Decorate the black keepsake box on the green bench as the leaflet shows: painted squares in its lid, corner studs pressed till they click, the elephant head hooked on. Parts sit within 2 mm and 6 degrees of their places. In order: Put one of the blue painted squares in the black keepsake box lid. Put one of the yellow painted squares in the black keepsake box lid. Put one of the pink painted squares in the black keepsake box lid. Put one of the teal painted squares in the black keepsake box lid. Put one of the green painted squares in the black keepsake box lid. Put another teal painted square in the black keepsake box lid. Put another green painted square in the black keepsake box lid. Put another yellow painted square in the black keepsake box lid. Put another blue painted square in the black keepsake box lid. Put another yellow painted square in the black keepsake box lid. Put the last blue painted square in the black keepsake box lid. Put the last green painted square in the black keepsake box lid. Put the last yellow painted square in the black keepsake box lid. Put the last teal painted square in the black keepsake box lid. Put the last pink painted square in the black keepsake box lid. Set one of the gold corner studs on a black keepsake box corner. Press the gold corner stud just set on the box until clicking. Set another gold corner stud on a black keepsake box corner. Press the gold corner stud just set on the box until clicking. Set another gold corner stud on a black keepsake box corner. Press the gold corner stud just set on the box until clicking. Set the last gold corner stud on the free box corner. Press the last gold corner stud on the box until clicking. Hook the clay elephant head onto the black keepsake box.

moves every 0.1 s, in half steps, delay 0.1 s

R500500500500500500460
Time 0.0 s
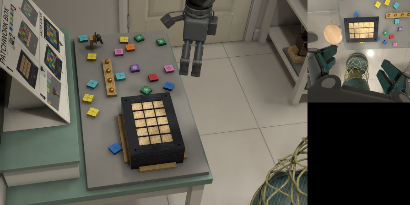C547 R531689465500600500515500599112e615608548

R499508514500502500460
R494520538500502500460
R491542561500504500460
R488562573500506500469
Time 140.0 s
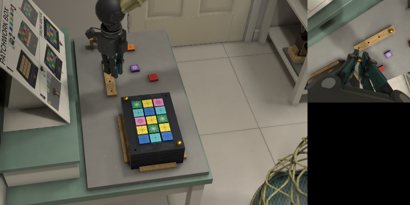C547 R476744508500600500558500582011e578642556

R528486398e505484444
R528486398e505488444
R530486396e505490442
R528486398e505490442
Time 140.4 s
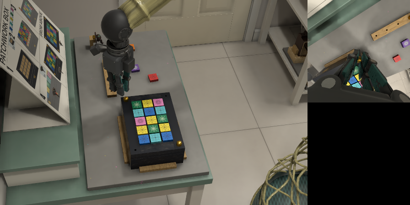C547 R483740484500600500558500582011e580638540

R528486398500498500500e505492440
R528486398e507496440
R528486398e507498438
R528488398e507500438
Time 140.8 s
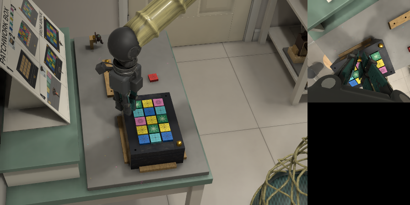C547 R489738464500600501557500582011e581637530

R528494400e505502438
R527510406e501510440
R522530423
R513544453
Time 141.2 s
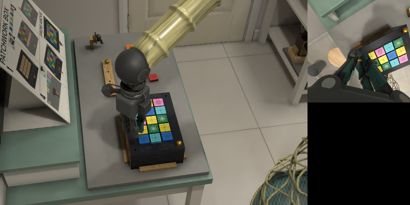C547 R495738444500600501557499582011e582637516

R505544480
R502526494
R502508498
hold
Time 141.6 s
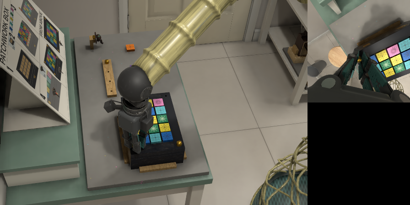C547 R496746439500600500557500582011e580641511

hold
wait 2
R500500502
hold
hold
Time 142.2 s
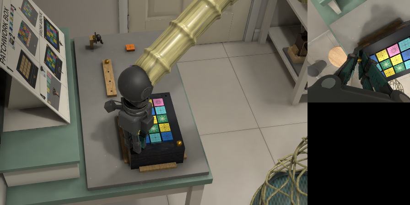C547 R496746439500600500557500582011e580641511

hold
R500504500
R500510500
R500512500
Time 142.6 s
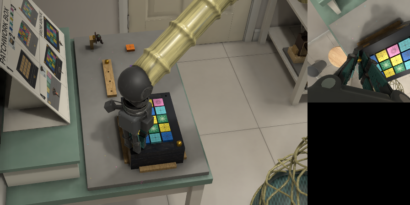C547 R496746439500600500557500582011e580641511

R500512500
R502512500
R502512500
hold
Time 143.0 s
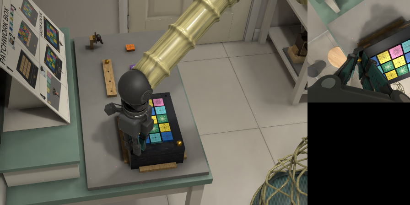C547 R496749439500600500557500582011e579642510

hold
hold
R500500500500500500510
R500500500500500500507
hold
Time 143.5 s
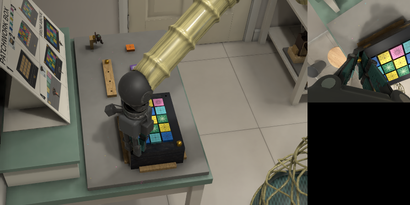C547 R496750439500600500557500582012e579642510

hold
R500498500
R500490500
R500480500
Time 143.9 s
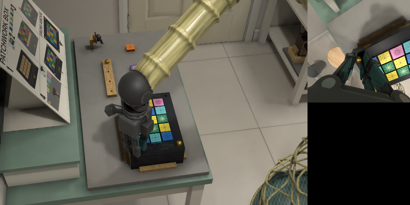C547 R496749439500600500557500582018e579642510

R500484500
hold
hold
R500500500500500500482
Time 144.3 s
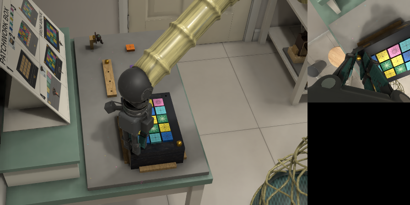C547 R496747439500600500557500582018e580641510

hold
hold
hold
R500502500
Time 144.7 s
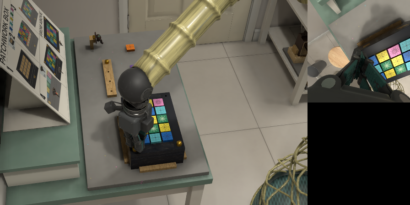C547 R496747439500600500557500582000e580641510

R502506500
R500510500
R500514500e492508504
R500518500
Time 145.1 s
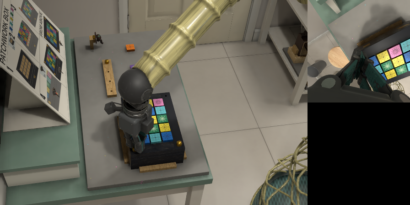C547 R496748439500600500557500582000e580641510

R500526500
R500528500
hold
R500520500
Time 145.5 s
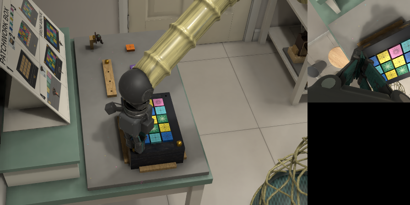C547 R496748439499600500557501582000e579642511

R500508500
R500504500
R500502500
hold
hold
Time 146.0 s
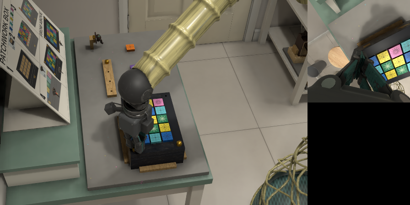C547 R496748439500600500557500582000e579642511

R500492502
R498478506500500500517
R493462526
R487456553
R479472581e501486560
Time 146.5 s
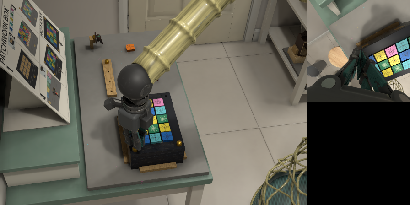C547 R495744442500600500557500582014e581639513

R474494600e494494570
R470508608e492500571
R472510606e492502567
R472510606e494504564
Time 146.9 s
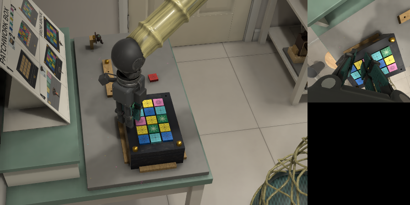C547 R490741462500600500557500582023e580637527

R470510608e494504564
R472512608e494506564
R472510608e495510562
R472510606e497512560
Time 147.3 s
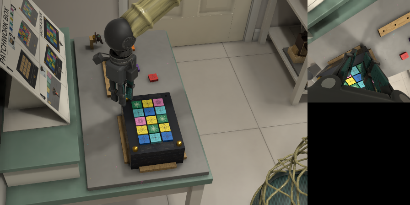C547 R484743485500600500557500582023e579638541

R472510606e497514558
R472510606e495516558
R472510606e495518556
R470510608e497520556
